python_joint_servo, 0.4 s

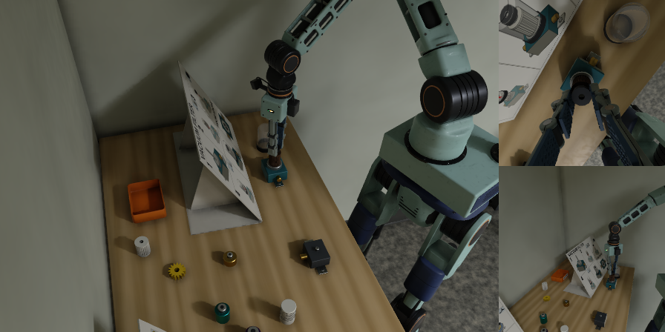R joints 106 48 67 123 -60 52 -117, 274 -318 113, 1 -1 -100, -91 -42 0, 26. Torso joints 438. Camera 929 428 1001, -43 -57 -70, -80 60 1
arm.servo_j([1.846, 0.837, 1.165, 2.148, -1.049, 0.906, -2.041])
arm.gripper.move(0.026)
torso.move(0.438)

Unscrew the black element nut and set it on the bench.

arm.servo_j([1.898, 0.920, 1.257, 2.142, -1.113, 1.001, -2.596])
arm.gripper.move(0.000)
